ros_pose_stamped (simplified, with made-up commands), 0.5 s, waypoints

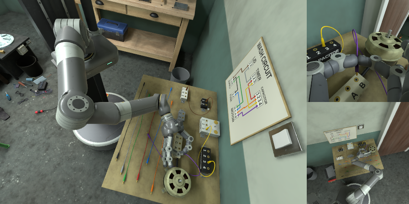R 758 59 88, 92 -32 -24, -32 -95 7, 0, tips 0 -12 157, 30 95 176, 0 7 160, -30 97 176. Base. Camera 706 -200 760, -31 45 -84, 71 70 11
pose: {position: {x: 0.7580, y: 0.0590, z: 0.0881}, orientation: {x: 0.780, y: -0.106, z: 0.604, w: 0.125}}
gripper: {position: 0.0000}
thumb: {thumb_x: 0.0000, thumb_y: -0.0120, thumb_z: 0.1574}
index: {index_x: 0.0303, index_y: 0.0950, index_z: 0.1755}
middle: {middle_x: 0.0000, middle_y: 0.0070, middle_z: 0.1599}
ring: {ring_x: -0.0303, ring_y: 0.0972, ring_z: 0.1757}
base: {forward: 0.0000, left: 0.0000, turn_left: 0.000}

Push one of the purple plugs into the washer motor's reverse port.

pose: {position: {x: 0.7590, y: 0.0587, z: 0.0718}, orientation: {x: 0.780, y: -0.106, z: 0.604, w: 0.125}}
thumb: {thumb_x: 0.0000, thumb_y: -0.0011, thumb_z: 0.1504}
index: {index_x: 0.0303, index_y: 0.0948, index_z: 0.1757}
middle: {middle_x: 0.0000, middle_y: -0.0110, middle_z: 0.1477}
ring: {ring_x: -0.0303, ring_y: 0.0977, ring_z: 0.1755}
